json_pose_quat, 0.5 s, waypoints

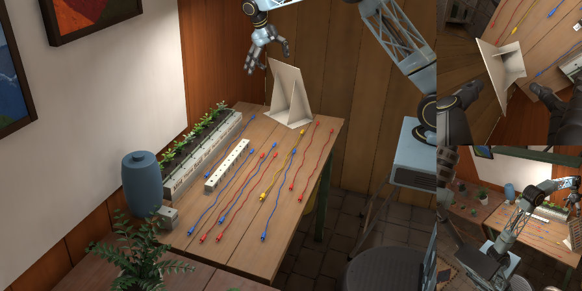R 763 -311 1123, -25 -27 -93, 71 61 -36, 95, tips 0 -65 176, 30 124 157, 0 53 178, -30 124 157. Base. Camera 168 1403 1750, 40 -76 -51, -90 -44 -3
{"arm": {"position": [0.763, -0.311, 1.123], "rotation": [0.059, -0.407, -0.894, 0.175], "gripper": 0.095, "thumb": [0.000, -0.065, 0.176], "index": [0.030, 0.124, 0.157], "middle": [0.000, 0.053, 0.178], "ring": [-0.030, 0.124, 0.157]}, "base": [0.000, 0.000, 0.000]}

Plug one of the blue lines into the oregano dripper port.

{"arm": {"position": [0.790, -0.291, 1.071], "rotation": [0.069, -0.512, -0.839, 0.174], "gripper": 0.059, "thumb": [0.000, -0.049, 0.175], "index": [0.030, 0.125, 0.157], "middle": [0.000, 0.031, 0.160], "ring": [-0.030, 0.125, 0.157]}}
